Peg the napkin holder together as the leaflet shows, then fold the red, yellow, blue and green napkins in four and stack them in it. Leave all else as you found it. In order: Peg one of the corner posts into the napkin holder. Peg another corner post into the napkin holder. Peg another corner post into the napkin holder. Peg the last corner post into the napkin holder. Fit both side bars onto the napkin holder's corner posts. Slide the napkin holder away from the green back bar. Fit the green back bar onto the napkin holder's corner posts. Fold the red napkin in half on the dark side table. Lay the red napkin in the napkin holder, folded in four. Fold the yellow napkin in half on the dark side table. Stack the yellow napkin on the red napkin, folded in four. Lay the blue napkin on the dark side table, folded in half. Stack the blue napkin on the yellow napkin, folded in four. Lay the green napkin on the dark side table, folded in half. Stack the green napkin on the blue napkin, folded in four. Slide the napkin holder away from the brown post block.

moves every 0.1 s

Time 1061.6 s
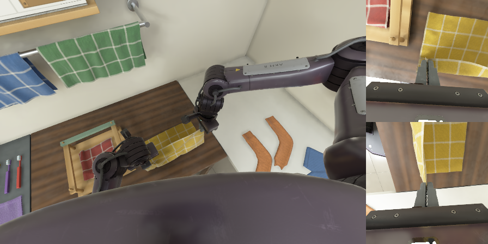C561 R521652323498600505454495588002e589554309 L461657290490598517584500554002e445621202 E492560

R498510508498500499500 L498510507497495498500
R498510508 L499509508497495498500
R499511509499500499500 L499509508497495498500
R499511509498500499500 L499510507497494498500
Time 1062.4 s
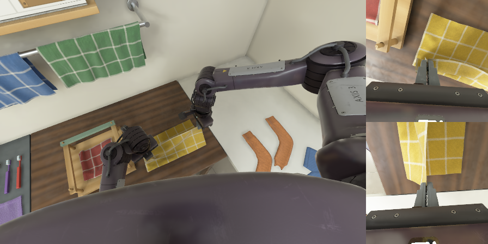C561 R520662331500600500454500589002e582558311 L460666297493600507575500566002e450624210 E492560

R496510508e487504504 L496509508499495498500
R496510509 L496509508499495499500
R496510509499500500500 L496509507499495499500
R496510508 L496508507499495499500
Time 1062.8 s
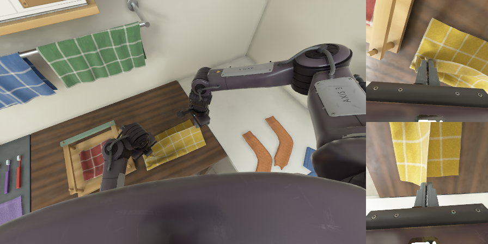C561 R518668336501600498454503589002e577560313 L458671301495600504569500573002e450624214 E492560

R496510508 L497509507499495499500
R496510508500500499500 L497509507499496499500
R496510509 L496509507499496498500
R495510508499500500500 L496508508500495498500
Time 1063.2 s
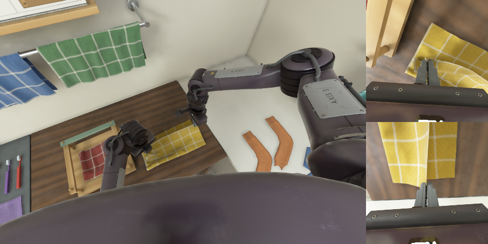C561 R516673340502600497454504589002e572563314 L457675305498600502564500577002e449625218 E492560

R496510508499500500500 L496509508500495499500
R496510508 L496509507499495499500
R496510508500500499500 L496508507499495498500
R496510508499500499500 L497508507499495498500
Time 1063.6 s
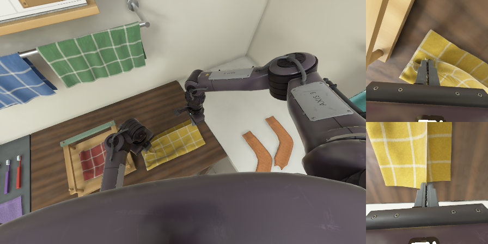C561 R514678344503600496454505588002e566567314 L455679309500600500557500582002e449625221 E492560

R496510508 L497509507499495500500
R496510508499500500500 L496509507500495500500
R496510508499500499500 L496509507501495500500
R496510508 L496509506501495500500
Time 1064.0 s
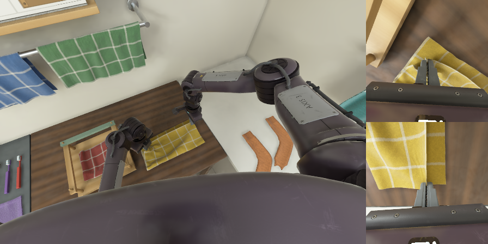C561 R512683348503600494454507588002e559570314 L453683312500600500551500586002e446625225 E492560

R496510507499500499500 L496509506500496500500
R496510507 L496508506500496500500
R497507505 L497506505500496500500
R499505502500500500500 L499504503
